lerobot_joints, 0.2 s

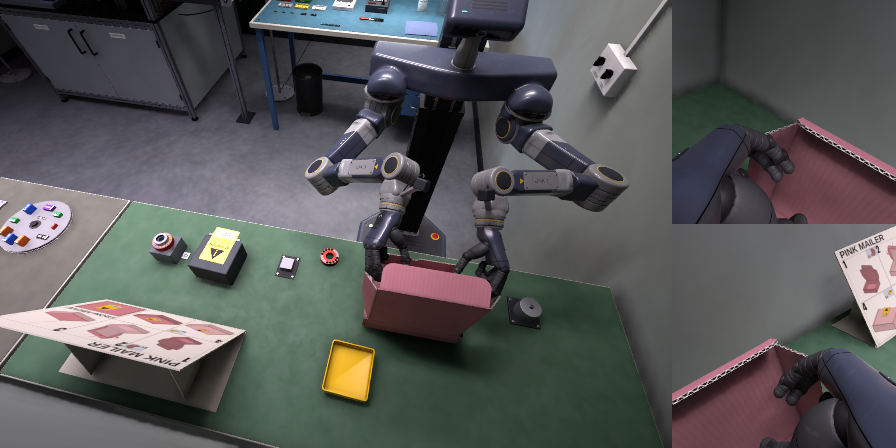R joints 26 74 -54 94 24 -87 108, 647 -111 1072, 57 51 -64, 66 -75 0, 40, tips 15 20 125, 24 74 125, 6 75 125, -10 40 66, -21 39 60. L joints 24 96 -79 90 41 -80 134, 646 47 1071, 58 -50 -65, -65 -76 0, 39, tips 15 -20 124, 24 -74 125, 7 -74 126, -10 -40 66, -22 -39 59. Torso joints 492. Base. Camera 991 -182 1699, -58 -11 -81, -20 98 1
{"right_j1.pos": 26.1, "right_j2.pos": 73.6, "right_j3.pos": -54.2, "right_j4.pos": 94.2, "right_j5.pos": 24.4, "right_j6.pos": -87.1, "right_j7.pos": 108.3, "right_grip.pos": 41, "right_thumb_x.pos": 15.4, "right_thumb_y.pos": 19.6, "right_thumb_z.pos": 124.6, "right_index_x.pos": 23.6, "right_index_y.pos": 73.7, "right_index_z.pos": 125.2, "right_middle_x.pos": 5.8, "right_middle_y.pos": 74.6, "right_middle_z.pos": 124.8, "right_ring_x.pos": -9.8, "right_ring_y.pos": 40.4, "right_ring_z.pos": 66.2, "right_little_x.pos": -21.0, "right_little_y.pos": 39.0, "right_little_z.pos": 59.5, "left_j1.pos": 23.9, "left_j2.pos": 96.3, "left_j3.pos": -79.1, "left_j4.pos": 89.8, "left_j5.pos": 41.0, "left_j6.pos": -80.0, "left_j7.pos": 133.9, "left_grip.pos": 41, "left_thumb_x.pos": 14.9, "left_thumb_y.pos": -19.7, "left_thumb_z.pos": 124.2, "left_index_x.pos": 23.9, "left_index_y.pos": -73.9, "left_index_z.pos": 125.2, "left_middle_x.pos": 6.7, "left_middle_y.pos": -74.3, "left_middle_z.pos": 125.6, "left_ring_x.pos": -9.7, "left_ring_y.pos": -40.1, "left_ring_z.pos": 66.0, "left_little_x.pos": -21.7, "left_little_y.pos": -38.8, "left_little_z.pos": 59.5, "t1.pos": 491.9, "forward.pos": 0.0, "left.pos": 0.0, "turn_left.pos": 0.0}

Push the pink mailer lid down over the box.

{"right_j1.pos": 29.6, "right_j2.pos": 73.2, "right_j3.pos": -52.8, "right_j4.pos": 97.8, "right_j5.pos": 27.3, "right_j6.pos": -89.4, "right_j7.pos": 106.3, "right_grip.pos": 62, "right_thumb_x.pos": 15.4, "right_thumb_y.pos": 7.1, "right_thumb_z.pos": 123.6, "right_index_x.pos": 23.6, "right_index_y.pos": 86.7, "right_index_z.pos": 125.2, "right_middle_x.pos": 6.8, "right_middle_y.pos": 86.6, "right_middle_z.pos": 124.8, "right_ring_x.pos": -9.9, "right_ring_y.pos": 40.2, "right_ring_z.pos": 65.9, "right_little_x.pos": -21.6, "right_little_y.pos": 39.0, "right_little_z.pos": 59.7, "left_j1.pos": 28.3, "left_j2.pos": 96.4, "left_j3.pos": -77.4, "left_j4.pos": 94.5, "left_j5.pos": 42.9, "left_j6.pos": -81.2, "left_j7.pos": 133.3, "left_grip.pos": 61, "left_thumb_x.pos": 14.9, "left_thumb_y.pos": -7.2, "left_thumb_z.pos": 124.2, "left_index_x.pos": 23.9, "left_index_y.pos": -86.4, "left_index_z.pos": 125.1, "left_middle_x.pos": 6.7, "left_middle_y.pos": -86.4, "left_middle_z.pos": 125.6, "left_ring_x.pos": -9.8, "left_ring_y.pos": -40.0, "left_ring_z.pos": 65.5, "left_little_x.pos": -21.6, "left_little_y.pos": -39.1, "left_little_z.pos": 58.7, "t1.pos": 492.1, "forward.pos": -0.1, "left.pos": -0.1, "turn_left.pos": 0.0}
